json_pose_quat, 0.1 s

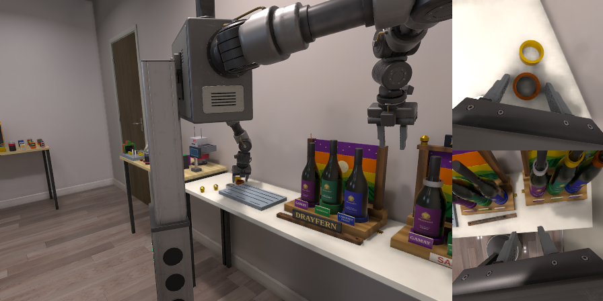R 513 -296 390, 30 17 -94, 49 -87 0, 41. L 385 666 24, 8 57 -82, 99 -14 0, 72. Base. Camera -172 -905 542, 28 94 -19, 95 -30 -4
{"right": {"position": [0.513, -0.296, 0.390], "rotation": [0.043, -0.953, -0.249, -0.167], "gripper": 0.041}, "left": {"position": [0.385, 0.666, 0.024], "rotation": [0.196, -0.720, -0.626, -0.226], "gripper": 0.072}, "base": [0.000, 0.000, 0.000]}

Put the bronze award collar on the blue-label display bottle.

{"left": {"position": [0.385, 0.666, 0.017], "rotation": [0.196, -0.720, -0.626, -0.227]}}
